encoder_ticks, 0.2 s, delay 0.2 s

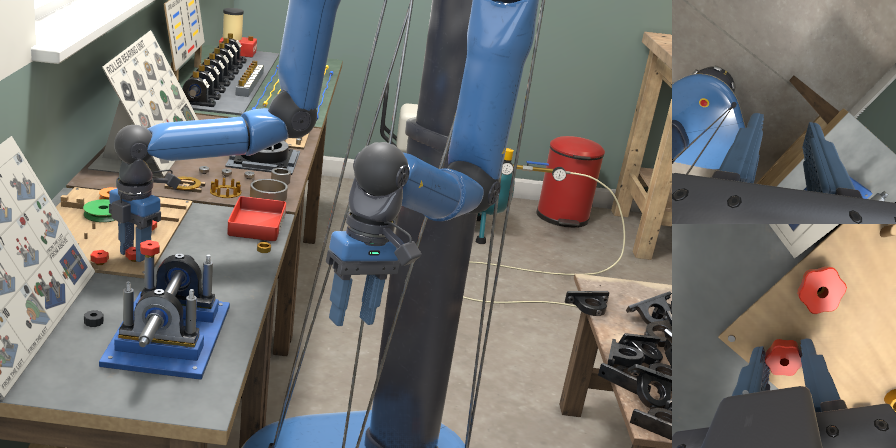R joints 20 -2 90 0 -88 -32, 401 -335 23, 0 0 -100, 20 -98 0, 34. L joints 10 -4 120 0 -108 -119, 419 277 179, 13 2 -99, 94 -32 12, 40. Torso joints 781. Base. Camera 1267 1032 832, -66 -63 -41, -72 69 9
2279,2028,3070,2048,1046,1688,34,2165,2005,3414,2050,815,693,40,781,0,0,2048

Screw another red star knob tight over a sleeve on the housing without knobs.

2246,2031,3207,2048,908,1406,24,2165,2005,3413,2050,815,693,40,781,0,0,2048
